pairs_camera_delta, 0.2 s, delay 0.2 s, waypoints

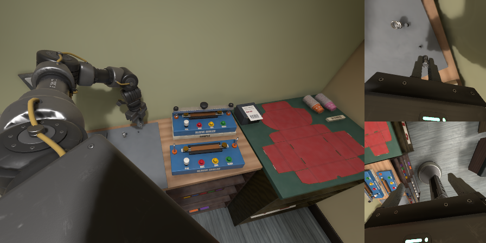R 427 164 162, 0 66 75, 23 73 -64, 110. L -232 11 882, 0 65 76, 48 -66 57, 15. Head 40 49. Camera 1595, 0 -66 -75

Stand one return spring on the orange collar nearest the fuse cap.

R: position x=+1 y=+0 z=+0 rotation rx=+0.0 ry=+0.0 rz=+0.1 | L: position x=+69 y=+18 z=-68 rotation rx=-0.4 ry=-2.7 rz=-3.0 grip=-6 | head pan=-0.8 tilt=+0.2
